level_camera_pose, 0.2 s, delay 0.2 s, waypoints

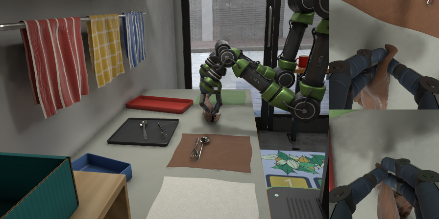R 203 424 1439, 0 100 0, 97 0 -24, 0, tips 0 -4 146, 12 5 148, -12 5 147. L 172 426 1156, 0 100 0, -100 0 -1, 0, tips 0 6 145, 12 -6 147, -12 -6 147. Base. Camera 515, -2 33 94, 100 6 0
R551606610500600500597500476000t500500500i500500500m500500500 L543607539500600500400500499000t500500500i500500500m500500500 B500500500

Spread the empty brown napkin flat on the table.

R548611611500600500597500476001t500517491i500485493m500485493 L538611541500600501400500500000t500483492i500513494m500515493
